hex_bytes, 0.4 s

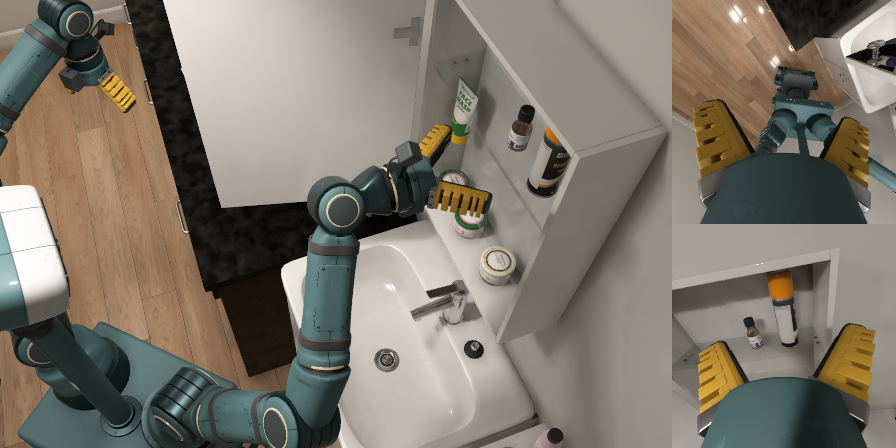R 170 704 580, 95 0 32, 32 0 -95, 87. L -473 896 919, 0 100 0, 90 0 -43, 87. Camera 2330, -2 82 57, 100 2 0

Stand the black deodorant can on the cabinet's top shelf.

done
